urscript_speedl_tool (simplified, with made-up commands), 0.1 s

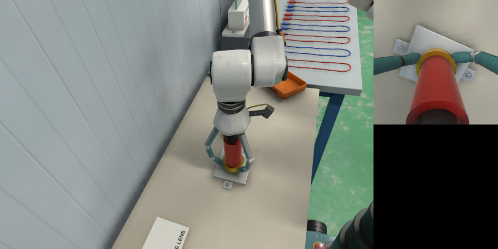R 41 581 417, 0 100 0, -48 0 -88, 50, tips 0 -30 198, 27 16 199, -28 16 199. Camera 614, -11 71 70, 99 15 0

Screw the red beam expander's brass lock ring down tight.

speedl(in_tool([0.000, 0.000, 0.000, 0.00, 0.01, 1.98]), a=5)
rq_move(204)
set_thumb([0.000, 0.000, 0.000])
set_index([0.000, 0.000, 0.000])
set_middle([0.000, 0.000, 0.000])
